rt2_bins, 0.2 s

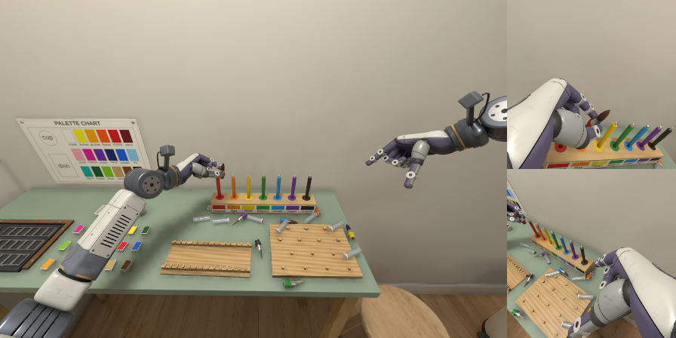R 587 -330 261, -26 56 -79, 95 31 -9, 72, tips 15 -12 123, 15 106 124, 6 44 74, -10 40 66, -21 39 60. L 694 112 187, 21 -86 -46, -98 -16 -15, 1, tips 15 -35 124, 16 -59 126, 6 -44 65, -10 -42 58, -21 -41 52. Base. Camera 139 1 558, 84 1 -55, 1 -100 0

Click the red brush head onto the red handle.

0 128 128 128 128 128 128 64 128 128 128 128 128 128 128 128 128 128 128 128 128 128 128 142 139 129 108 140 141 255 128 128 128 128 128 128 128 128 128 128 128 128 128 128 128 128 128 128
